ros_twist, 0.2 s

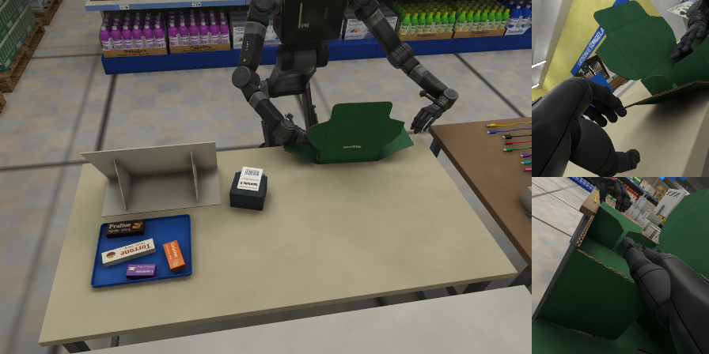R 514 -62 788, 2 48 -88, 25 85 47, 28, tips 53 104 74, 26 142 100, 4 153 102, -18 145 98, -40 122 86. L 535 334 845, 35 -61 -71, -36 62 -70, 44, tips 15 -17 125, 21 -76 126, 4 -77 126, -12 -78 122, -28 -79 110. Base. Camera 1632 -639 1843, -68 19 -71, 25 97 2

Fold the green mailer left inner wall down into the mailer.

right_twist: {linear: {x: 0.002, y: 0.000, z: -0.001}, angular: {x: 0.00, y: 0.00, z: 0.00}}
right_gripper: {position: 0.029}
right_thumb: {thumb_x: -0.003, thumb_y: 0.003, thumb_z: 0.005}
right_index: {index_x: 0.000, index_y: 0.000, index_z: 0.000}
right_middle: {middle_x: 0.000, middle_y: 0.000, middle_z: 0.000}
right_ring: {ring_x: 0.000, ring_y: 0.000, ring_z: 0.000}
right_little: {little_x: 0.000, little_y: 0.003, little_z: -0.006}
left_twist: {linear: {x: -0.001, y: -0.004, z: -0.095}, angular: {x: -0.03, y: -0.02, z: 0.00}}
left_gripper: {position: 0.045}
left_thumb: {thumb_x: 0.000, thumb_y: 0.000, thumb_z: 0.000}
left_index: {index_x: 0.000, index_y: 0.000, index_z: 0.000}
left_middle: {middle_x: 0.000, middle_y: 0.000, middle_z: 0.000}
left_ring: {ring_x: 0.000, ring_y: 0.000, ring_z: 0.000}
left_little: {little_x: 0.000, little_y: 0.000, little_z: 0.000}
cmd_vel: {linear: {x: 0.000, y: 0.000}, angular: {z: 0.00}}
